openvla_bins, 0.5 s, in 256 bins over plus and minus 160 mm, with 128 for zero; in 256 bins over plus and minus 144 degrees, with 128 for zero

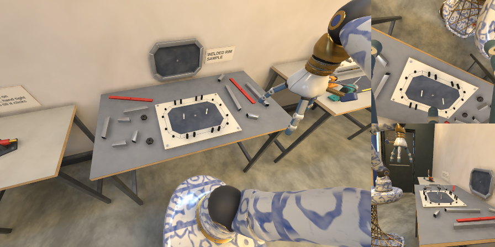R 328 -38 469, 0 64 77, -97 18 -15, 142, tips 0 -82 147, 71 41 147, -71 41 147. Base. Camera 680, 0 -64 -77

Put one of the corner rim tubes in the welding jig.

128 136 138 128 128 128 255 128 128 128 128 128 128 128 128 128 128 128 128
